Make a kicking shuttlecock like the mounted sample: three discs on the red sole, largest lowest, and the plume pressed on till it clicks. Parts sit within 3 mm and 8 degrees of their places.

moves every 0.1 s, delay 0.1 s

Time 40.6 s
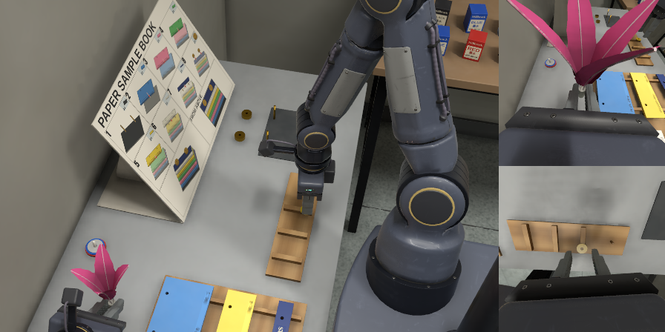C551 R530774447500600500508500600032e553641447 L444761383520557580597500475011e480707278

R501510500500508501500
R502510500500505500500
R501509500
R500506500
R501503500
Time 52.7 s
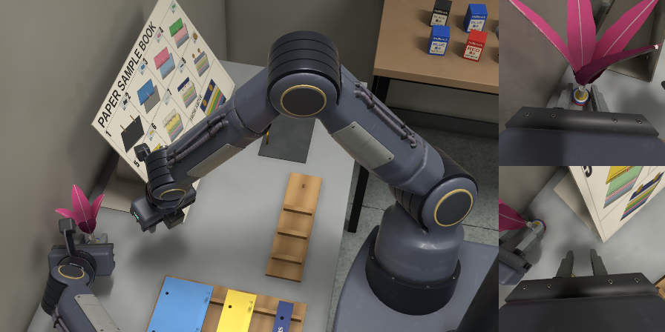C551 R458767428481595523579500562032e520651410 L424778427495558582600500506033e472719320

L501493491
L501487481500500500505
L501481474
L503479472500500500505
L503478470
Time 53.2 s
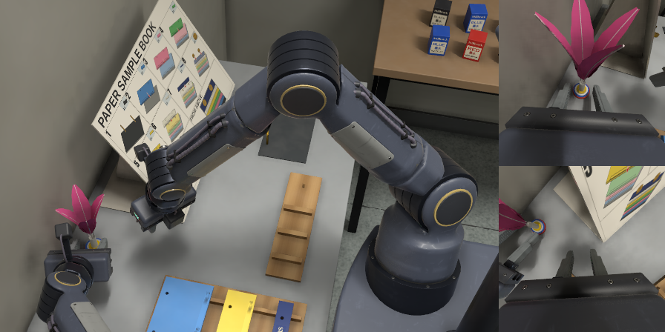C551 R458767428481595523579500562032e520651410 L424774420495558582600500506042e472715313

L502479470
L501482476
L502487483
L502492491
L501497497500501500503
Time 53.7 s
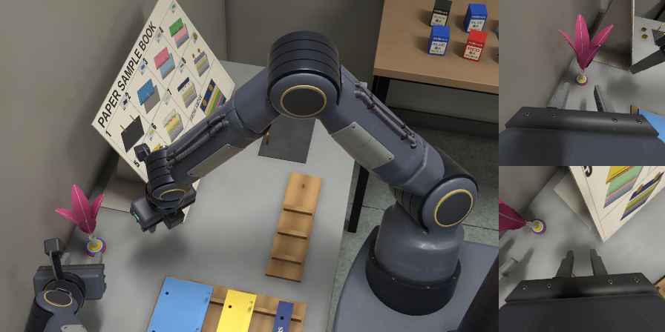C551 R458767428481595523579500562032e520651410 L425764406495558582600500506047e473706299

hold
hold
hold
hold
hold
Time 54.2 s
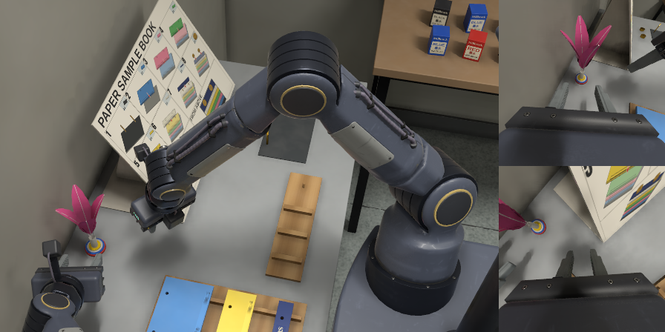C551 R458767428481595523579500562032e520651410 L425764406496558582600500505050e473707299

hold
hold
hold
hold
hold
